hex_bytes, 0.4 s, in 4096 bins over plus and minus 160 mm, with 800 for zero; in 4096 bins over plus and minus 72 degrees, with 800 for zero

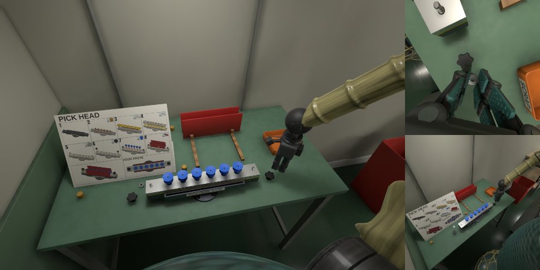R 313 645 492, -1 100 -1, 47 1 88, 17. Base. Head -22 44. Camera 1575, 0 69 72, 100 0 0

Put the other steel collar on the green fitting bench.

637969A23800800800FFF800800800800800
